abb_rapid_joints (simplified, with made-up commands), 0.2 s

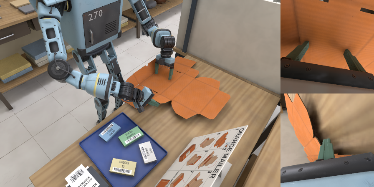R joints 59 28 -68 72 78 -31 -131, 584 -83 816, 43 63 -65, -23 -62 -75, 0. L joints 31 18 -28 99 33 -90 -60, 449 144 801, 16 -26 -95, 99 -1 17, 100. Torso joints 496. Base. Camera 965 -614 1582, -47 50 -73, 72 69 0
T_ROB_R: MoveAbsJ [59.3,28.2,-67.8,71.6,78.4,-31.1,-130.7], v10, fine, tool0;
T_ROB_R: g_MoveTo 0.0;
T_ROB_L: MoveAbsJ [31.0,17.8,-27.7,98.6,33.2,-90.0,-60.3], v10, fine, tool0;
T_ROB_L: g_MoveTo 99.6;
Set_torso [495.5];
Set_base [0.0,0.0,0.0];

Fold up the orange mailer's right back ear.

T_ROB_R: MoveAbsJ [60.9,27.8,-68.6,74.0,74.7,-32.8,-125.9], v150, fine, tool0;
T_ROB_L: MoveAbsJ [32.8,16.8,-27.8,94.6,35.0,-91.3,-60.9], v80, fine, tool0;
Set_base [0.0,0.2,0.0];
